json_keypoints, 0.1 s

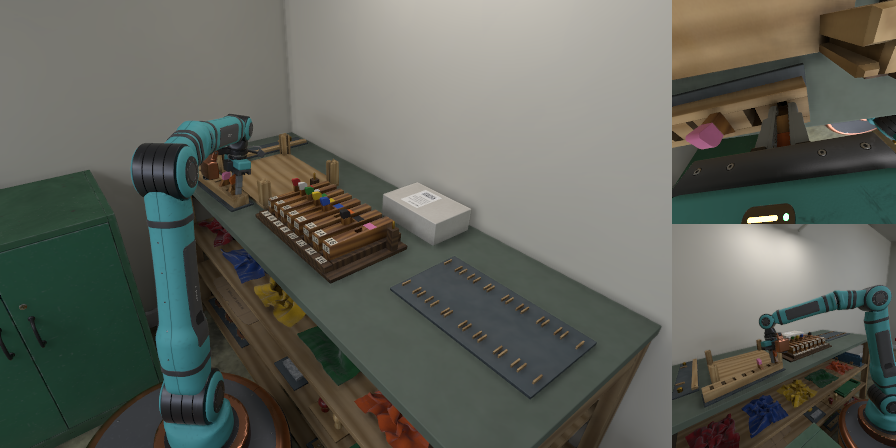R 420 533 918, -15 -2 -99, 12 -99 0, 14. Base. Camera -12 -847 1610, 45 73 -51, 85 -53 -1
{"arm": {"points": [438.7, 535.1, 1036.5, 418.2, 550.0, 918.0, 422.2, 516.6, 917.9]}, "base": [0.0, 0.0, 0.000]}

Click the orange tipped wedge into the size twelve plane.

{"arm": {"points": [445.7, 536.1, 1019.6, 418.5, 543.1, 902.5, 420.8, 523.3, 902.5]}, "base": [0.1, 0.1, 0.000]}
